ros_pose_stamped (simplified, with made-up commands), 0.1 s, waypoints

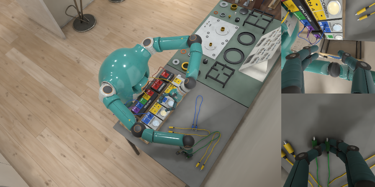R 653 -185 5, 0 -1 -100, -96 27 -1, 7, tips 0 -14 145, 12 11 147, -12 10 146. L 394 -61 198, -37 -67 -64, 93 -33 -19, 50, tips 0 34 145, 12 -33 147, -12 -33 146. Base. Camera 778 -516 1475, -39 30 -87, 77 62 -13
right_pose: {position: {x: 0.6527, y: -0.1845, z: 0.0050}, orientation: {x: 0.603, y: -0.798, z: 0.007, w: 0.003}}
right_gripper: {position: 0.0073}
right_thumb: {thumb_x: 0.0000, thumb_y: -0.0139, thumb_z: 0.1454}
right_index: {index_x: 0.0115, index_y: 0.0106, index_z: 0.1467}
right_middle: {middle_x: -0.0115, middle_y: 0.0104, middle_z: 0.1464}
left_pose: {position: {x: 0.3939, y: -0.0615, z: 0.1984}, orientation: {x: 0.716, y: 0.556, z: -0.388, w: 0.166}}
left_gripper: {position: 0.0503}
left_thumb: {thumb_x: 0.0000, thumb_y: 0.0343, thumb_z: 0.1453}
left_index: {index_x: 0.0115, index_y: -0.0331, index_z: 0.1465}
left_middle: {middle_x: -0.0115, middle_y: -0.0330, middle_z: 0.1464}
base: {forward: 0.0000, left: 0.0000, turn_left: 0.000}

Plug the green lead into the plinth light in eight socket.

right_pose: {position: {x: 0.6527, y: -0.1845, z: 0.0350}, orientation: {x: 0.604, y: -0.797, z: 0.001, w: 0.002}}
right_gripper: {position: 0.0000}
right_thumb: {thumb_x: 0.0000, thumb_y: 0.0036, thumb_z: 0.1379}
right_index: {index_x: 0.0115, index_y: -0.0019, index_z: 0.1411}
right_middle: {middle_x: -0.0115, middle_y: -0.0016, middle_z: 0.1414}
left_pose: {position: {x: 0.3941, y: -0.0616, z: 0.1984}, orientation: {x: 0.716, y: 0.553, z: -0.390, w: 0.173}}
left_gripper: {position: 0.0692}
left_thumb: {thumb_x: 0.0000, thumb_y: 0.0441, thumb_z: 0.1453}
left_index: {index_x: 0.0115, index_y: -0.0429, index_z: 0.1465}
left_middle: {middle_x: -0.0115, middle_y: -0.0428, middle_z: 0.1464}
base: {forward: -0.0003, left: 0.0000, turn_left: 0.000}
